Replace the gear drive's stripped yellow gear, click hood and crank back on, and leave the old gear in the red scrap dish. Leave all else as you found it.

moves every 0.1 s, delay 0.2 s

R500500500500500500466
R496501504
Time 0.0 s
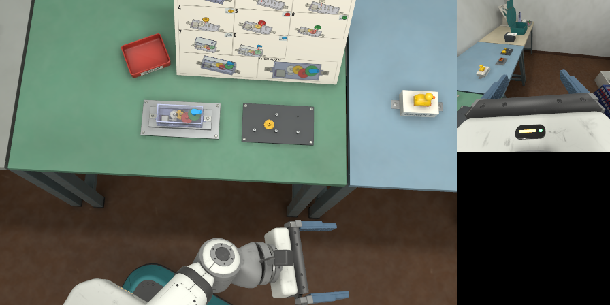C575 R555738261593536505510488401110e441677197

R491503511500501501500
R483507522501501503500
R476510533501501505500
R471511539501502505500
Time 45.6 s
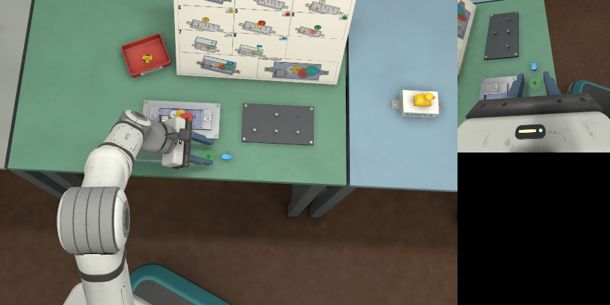C575 R495812330571570496495500400041e454698274

hold
R500500500
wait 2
R500508500500500500480
R500516500
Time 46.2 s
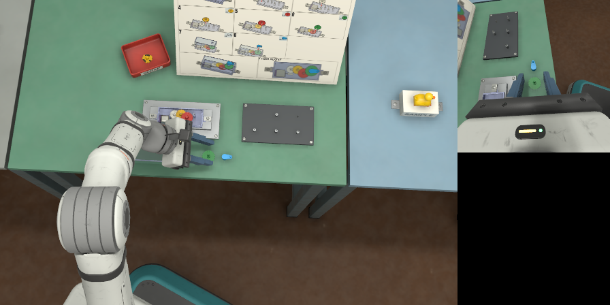C575 R495812330571570496495500400041e454698275

R500516500
R500510500
R500504500
hold
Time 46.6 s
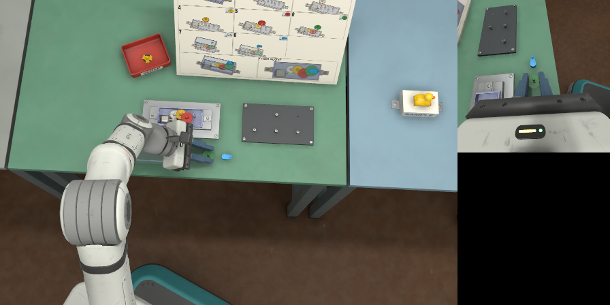C575 R495818330571570496495500400021e454701278

hold
R500500500500500500480
hold
hold
hold
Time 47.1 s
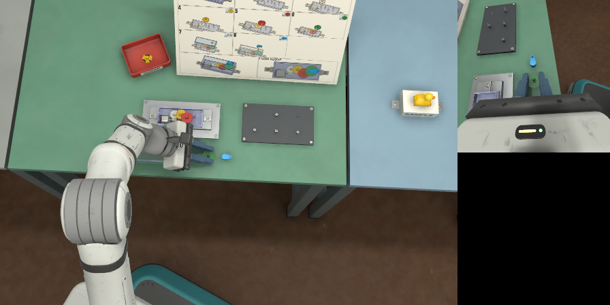C575 R495819330571570496495500400021e454701278

hold
hold
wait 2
R500492499
R499482501
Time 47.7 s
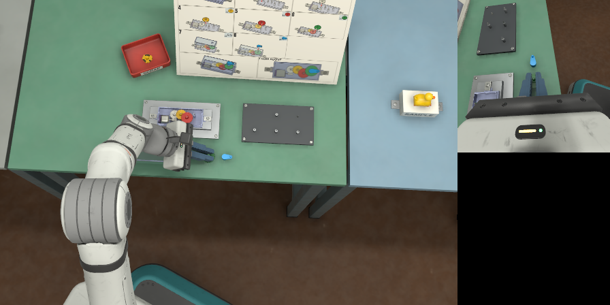C575 R495819330571570496495500400008e454701279

R496473509
R493469519
R489473531
R486481540
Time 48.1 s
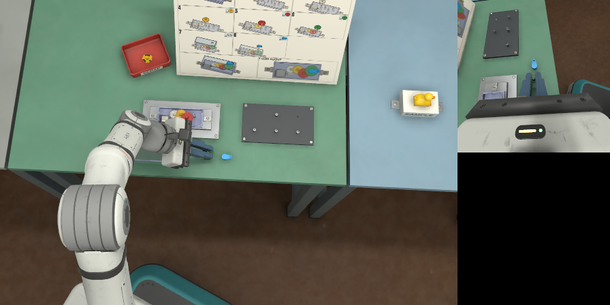C575 R495812332571570496495500400008e454698275

R484492543500500500500
R486501540
R491509527
R495512513
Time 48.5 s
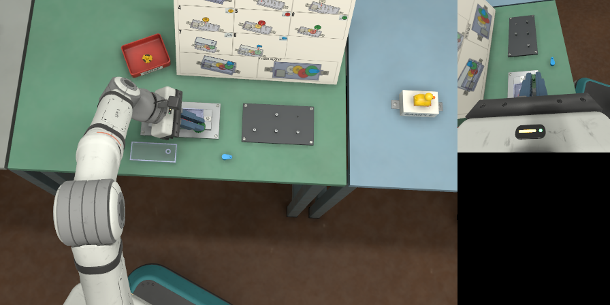C575 R489803348571570495494499400008e451702279

R498508504
hold
hold
hold
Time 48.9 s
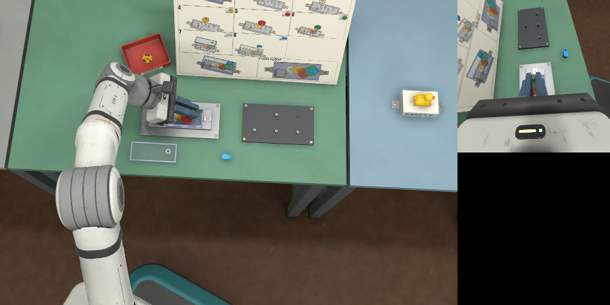C575 R487807355571570496494500400008e450708285

hold
R501501500
R501502500
R501503499
R501504499
R500505500
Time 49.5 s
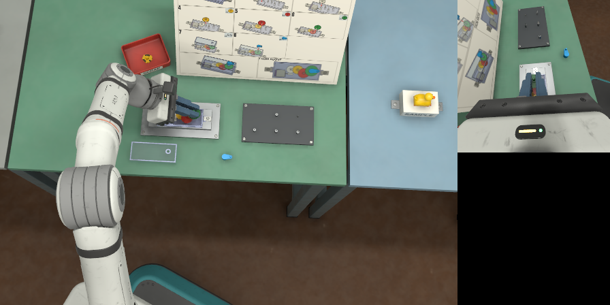C575 R487808355571570496494500400008e450708285

R500506500
R500504500
hold
hold
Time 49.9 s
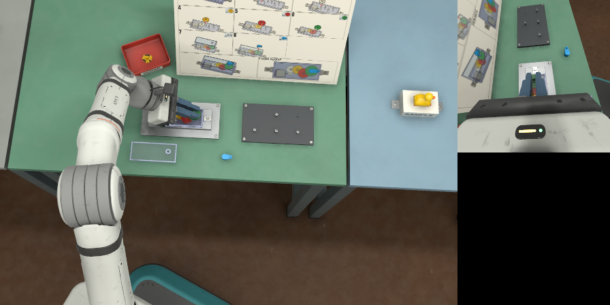C575 R487810355571570496494500400008e450709286

R500500500500500500511
hold
hold
hold
hold
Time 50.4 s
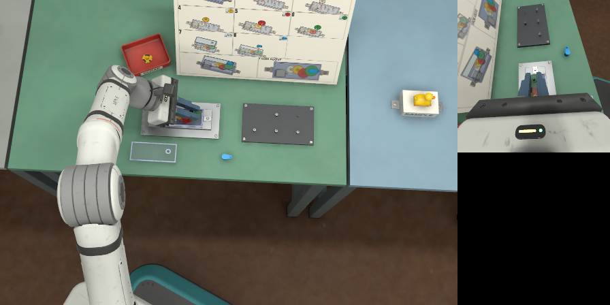C575 R487810355571570496494500400016e450709286

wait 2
R500492500500500500540
R499484499500500500540
R495481494500500500540
R488483488500500500540
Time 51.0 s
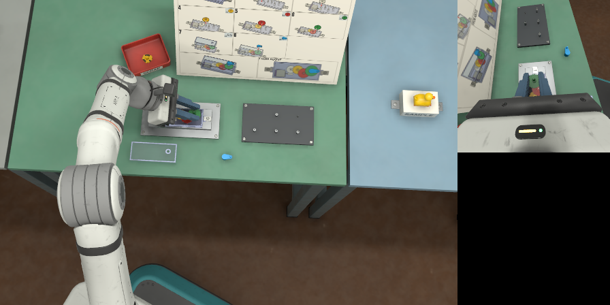C575 R487809355571570496494500400019e450709286

R478488479500500500533
R469494471
R465501468
R465507468
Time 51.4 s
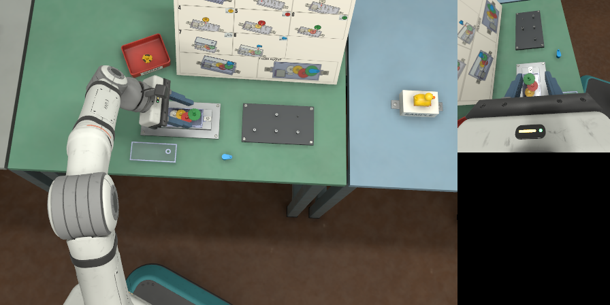C575 R483802352571570496495500400047e448703280

R468515470
R473520474
R482520483
R491516492
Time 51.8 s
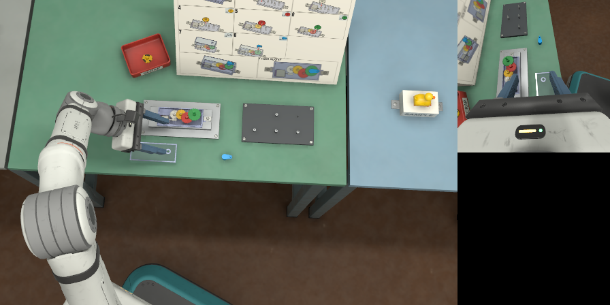C575 R467805337571570496495500400066e440699274

R497509497
hold
R500500500
hold
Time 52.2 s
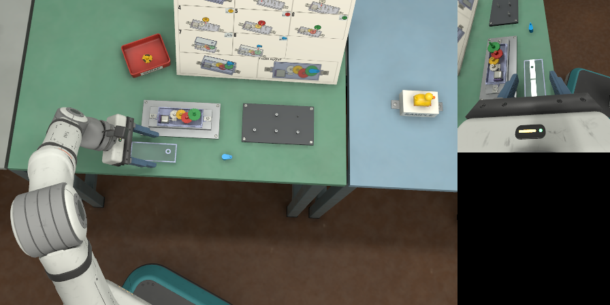C575 R461812332571570496495500400066e436700275

hold
hold
R500507500500500500496
R501515501
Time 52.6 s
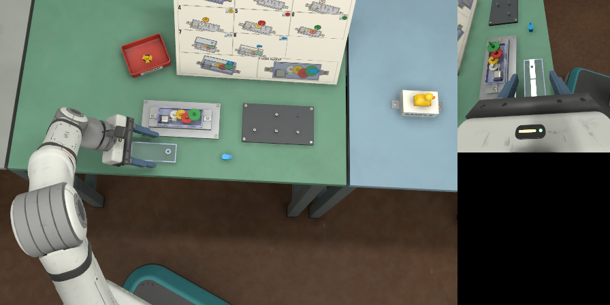C575 R461812332571570496494500400066e436701275

R501515501
R500510500
hold
hold
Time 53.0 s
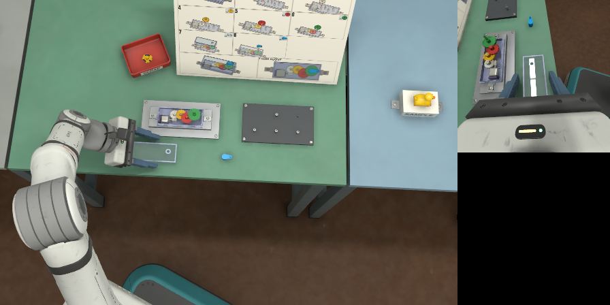C575 R462817332571570496494500400062e436703278

R500500500500500501460
R500500500500501500460
R500500500500501500460
R500500500500500500460
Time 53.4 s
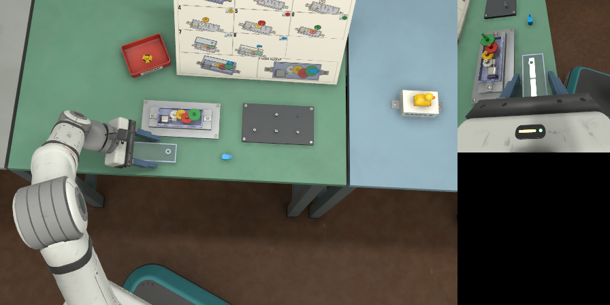C575 R462818332571571496494500400055e436704278

R500500500500500500490
R500500500500500500490
R500500500500500500490
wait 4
R500493500
R501485501
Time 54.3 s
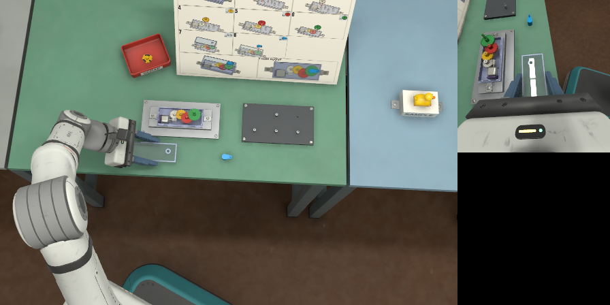C575 R462818332571570495494500400048e436704278

R505475506
R510469514
R516469524
R521474531500499500500
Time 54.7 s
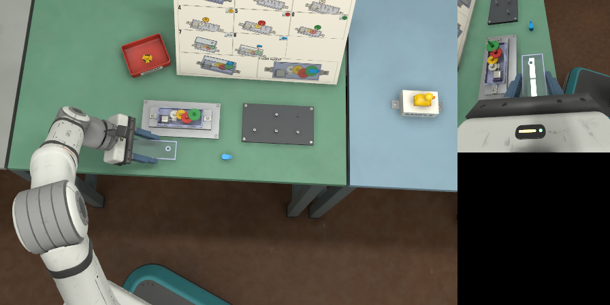C575 R462811333571570495494500400048e437701276

R524483534
R524493534
R520507528
R514518520
